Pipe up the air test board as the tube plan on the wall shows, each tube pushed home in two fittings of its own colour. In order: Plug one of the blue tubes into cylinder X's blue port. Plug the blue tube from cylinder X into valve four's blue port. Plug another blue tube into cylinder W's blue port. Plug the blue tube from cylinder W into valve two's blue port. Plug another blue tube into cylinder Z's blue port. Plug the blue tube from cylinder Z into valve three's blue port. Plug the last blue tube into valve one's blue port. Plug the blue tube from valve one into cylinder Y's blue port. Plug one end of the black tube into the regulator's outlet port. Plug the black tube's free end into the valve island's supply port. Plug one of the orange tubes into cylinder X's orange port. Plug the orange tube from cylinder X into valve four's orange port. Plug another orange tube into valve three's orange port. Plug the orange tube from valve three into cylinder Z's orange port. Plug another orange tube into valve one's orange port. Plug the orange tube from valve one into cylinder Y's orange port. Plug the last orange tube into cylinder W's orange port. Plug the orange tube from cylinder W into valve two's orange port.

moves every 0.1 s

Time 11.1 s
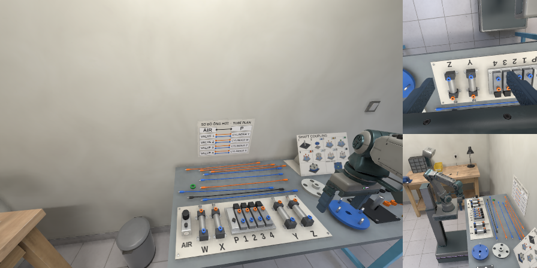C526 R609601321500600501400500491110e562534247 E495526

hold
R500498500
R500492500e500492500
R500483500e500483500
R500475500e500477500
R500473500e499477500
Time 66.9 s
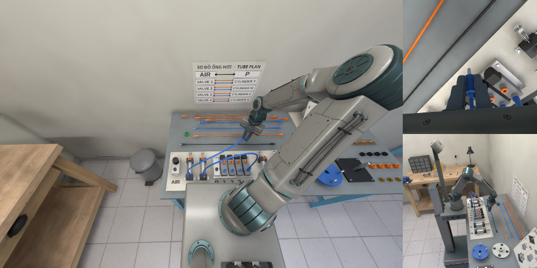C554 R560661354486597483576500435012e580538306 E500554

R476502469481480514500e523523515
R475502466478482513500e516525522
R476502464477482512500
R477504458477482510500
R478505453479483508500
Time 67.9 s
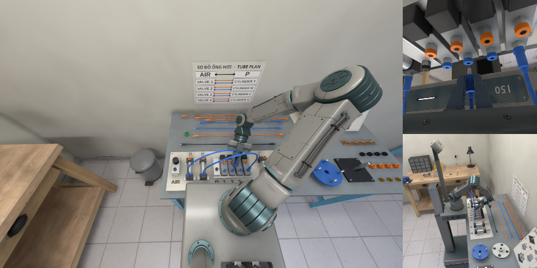C554 R542664317482571432597500475012e588552319 E500554

hold
hold
hold
R500502499
R499504499
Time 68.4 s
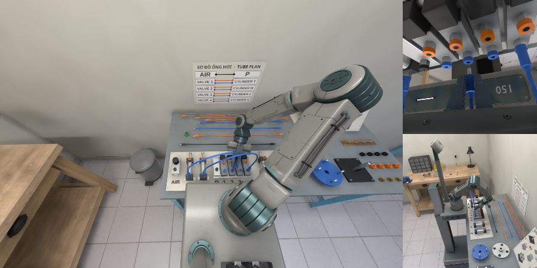C554 R541665315482571432597500475012e588552318 E500554

R499505499
R499505499
R500504499
R500504499
R500505500
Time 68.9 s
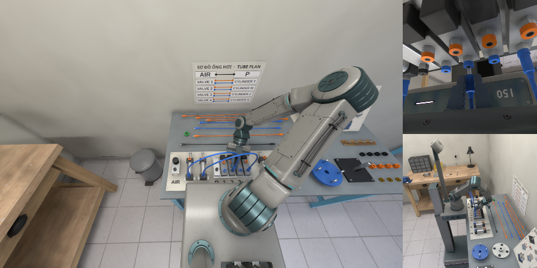C554 R541667314482571432597500475012e589554320 E500554

R500506500
R500507501
R500508500
R500510500
R500512499
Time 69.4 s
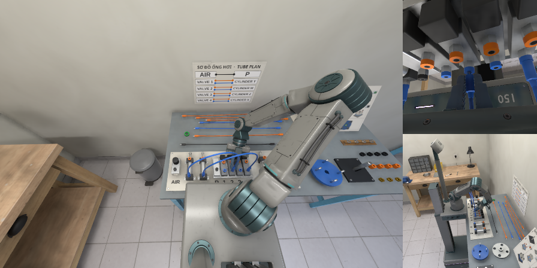C554 R541670315482570431597500475012e589557322 E500554

R500514498
R500514498
R500512498
hold
R500507499
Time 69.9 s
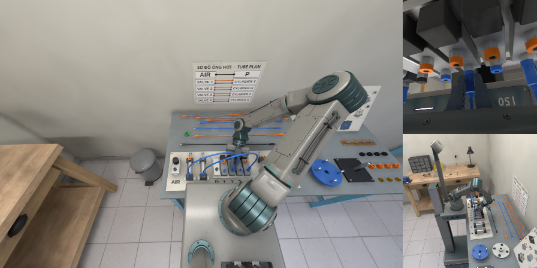C554 R541671315482569430597500475013e590559324 E500554

R500503500
R500501501
R501499501
hold
hold
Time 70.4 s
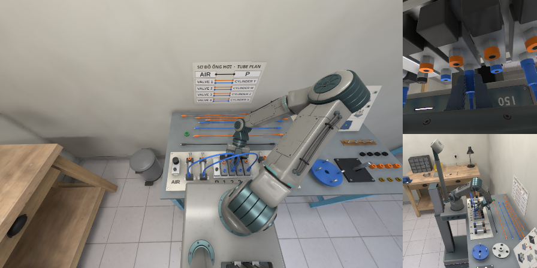C554 R541671314482570431597500475012e590557323 E500554

R501499501501500500512
hold
hold
hold
R500499501
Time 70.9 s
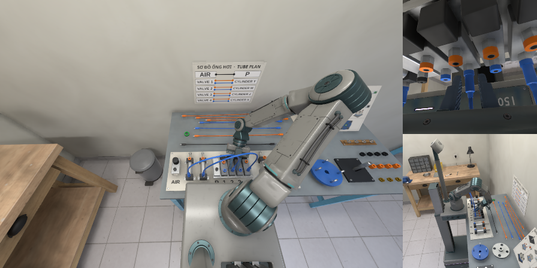C554 R541671315482571432597500475024e590557322 E500554

R501497506
R503494513
R506486525
R509476535501501500503
R511460540506507498500
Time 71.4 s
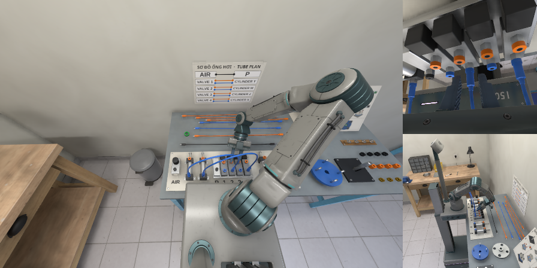C554 R543667321482571432597500475025e589555321 E500554

R514450539512514496500
R523453538519521492500
R534466538523525488504
R548483541524527485500
R558495542524527483503
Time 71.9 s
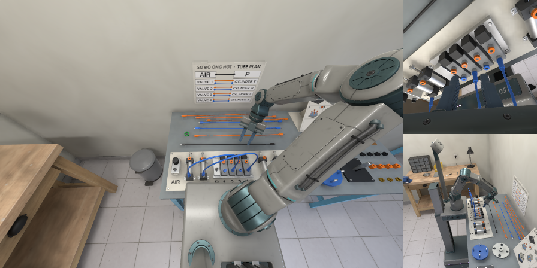C554 R554647341476589461585499447031e582535299 E500554

R563502542522527480500
R565503541520527478500
R564503541518527476500
R564504542516527475505
R564504542514527473500
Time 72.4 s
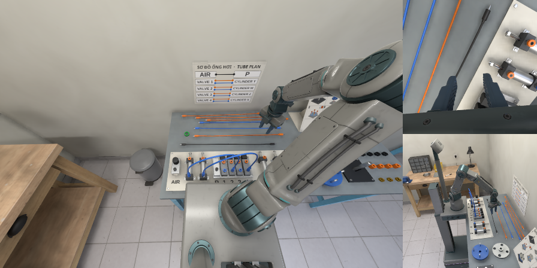C554 R589648364506600502547499412039e575531297 E500554

R564503542511527472500
R564502541508527470500
R564503542506526469505
R563507542504521469500
R561514541502514470500
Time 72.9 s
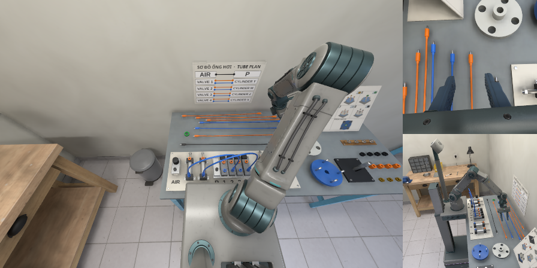C554 R617649382549587503507500400044e568542321 E500554

R552532535500507477500
R539548527500502486500
R522556516e510550534
R509553507e507541525
R501541502500499499500e503529517
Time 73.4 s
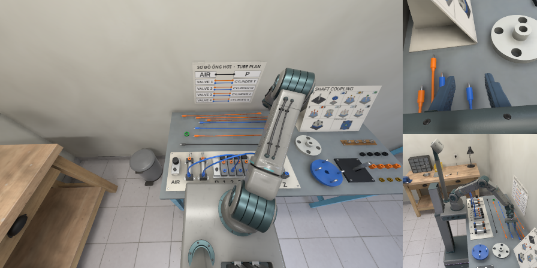C554 R637671396570571498497500400044e570566341 E500554

R499527500e500518511
R500512500500500499500e500509505
R500505499
hold
hold
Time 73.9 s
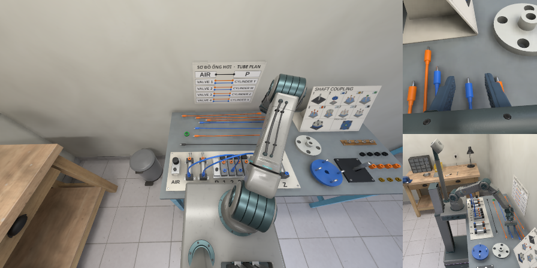C554 R637678396571571498497500400044e571571344 E500554

hold
R500505501500499500478
R500512502
R499520503500498500500
R499523503
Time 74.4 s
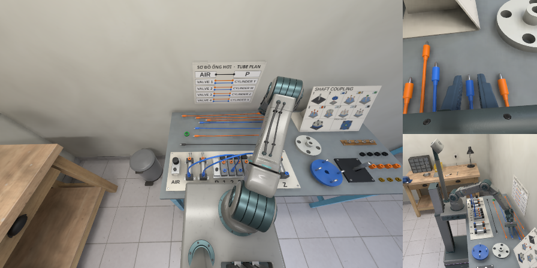C554 R637683397571571499499500400022e571574346 E500554

R499521502
R499515501
R500508500
R500502500500499500478
hold
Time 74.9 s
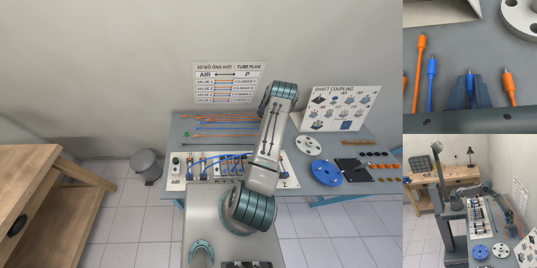C554 R637689397571571500500500400013e570579348 E500554

R500500500500500500500
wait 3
R500499500
R500498500
R500495500
R500490500
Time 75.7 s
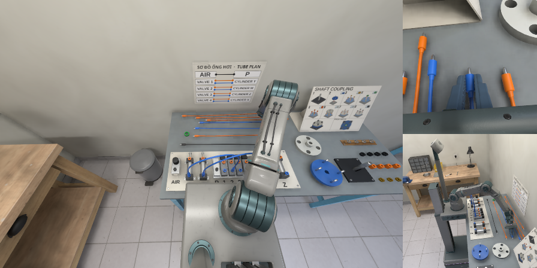C554 R637688397571571499499500400012e570578348 E500554

R500483500
R500470499500499503500
R499459497500497507500
R499454491499491515500
R499458484497487523500
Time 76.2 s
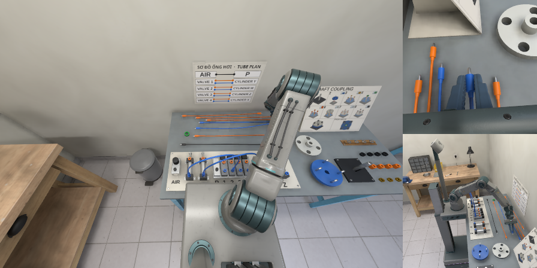C554 R637670395561579504508499400012e574564339 E500554

R498466476496484527500
R496475471495483528500
R493485463493482528500e552488438
R492491457491482529500
R491498450490483528500
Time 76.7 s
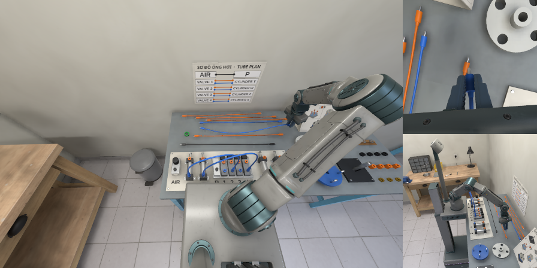C554 R634660381522597507534499406012e597552309 E500554

R489501447488483528500
R487502445486483527500
R488502445485483526500
R489503444484483525500
R489503444482483524500
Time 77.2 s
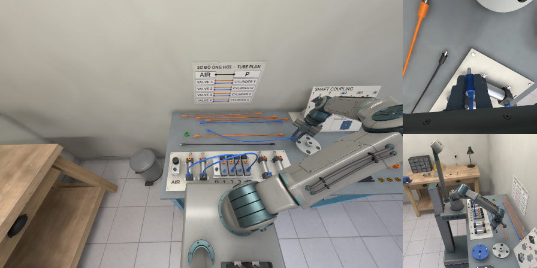C554 R629661352477595481563500422012e610559294 E500554

R488502444480483522500
R486503443479483521500
R481504440479484518500
R476506439481485516500
R472507444487490510500e504500486
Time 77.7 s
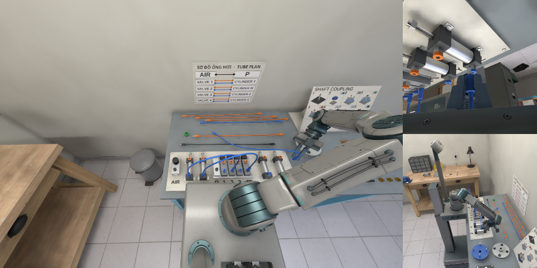C554 R620663323460573445581500442012e615565292 E500554

R472508452493495505500e507499473
R479506466e506497473
R486504479
R493502492
hold
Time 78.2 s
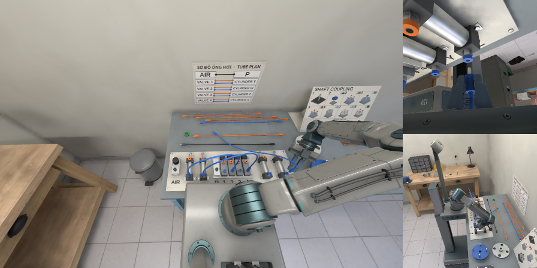C554 R612665310460571442583500444012e617564283 E500554

R500500499
hold
hold
hold
hold
R500502501499500501500
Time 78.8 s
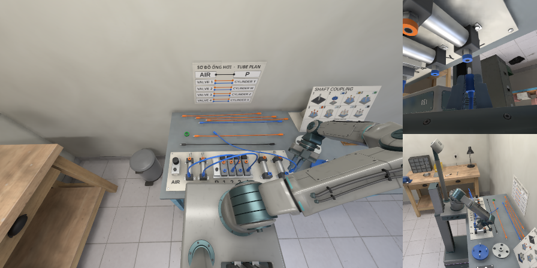C554 R612665310460571441583500444012e617564283 E500554

R500504502499500502500
R500506502
R500505501499500501500
R500504501
R500504501
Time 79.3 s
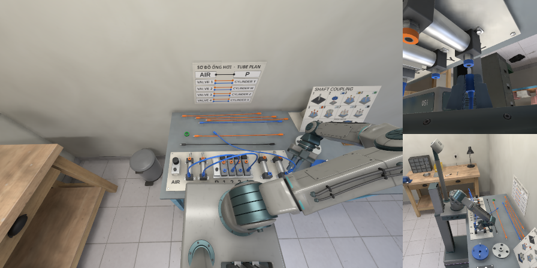C554 R612667311459569440583501444012e618567284 E500554

R500506500
R500507499
R500508500
R500508500
R500510500
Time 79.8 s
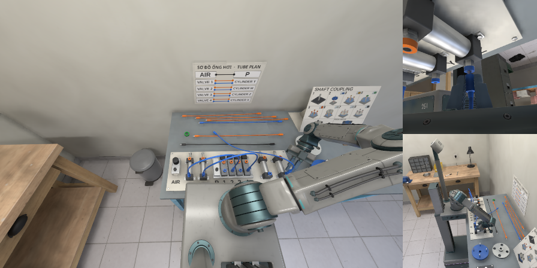C554 R612670311458568440583501444012e620569285 E500554

R500512499
R499514498
R499515498
R499514498
hold
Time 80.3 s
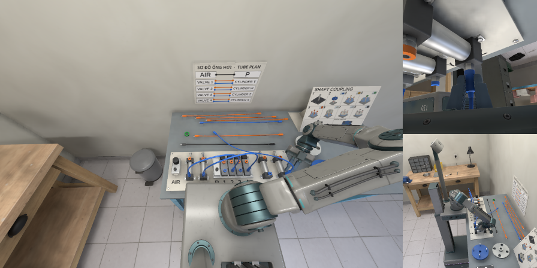C554 R612671311458567439583500444012e621571287 E500554

R500508499
R500504500
R501501500
R501500501
R501499501
